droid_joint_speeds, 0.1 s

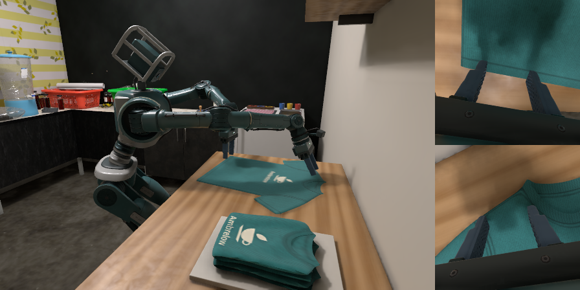R joints 94 20 -110 29 -92 65 -132, 725 -357 830, 38 -27 -89, -59 -81 0, 55. L joints 108 -11 -108 73 -66 76 42, 416 -133 835, 0 0 -100, -59 -81 0, 56. Torso joints 246. Base. Camera 196 -1256 1223, 14 95 -29, 99 -15 0

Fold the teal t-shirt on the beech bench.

[-0.10, -0.10, 0.03, -0.23, 0.03, -0.05, -0.12, 0.50, -0.06, -0.01, -0.05, 0.00, -0.04, -0.06, 0.00, 0.49, 0.000, 0.000, 0.000, 0.00]
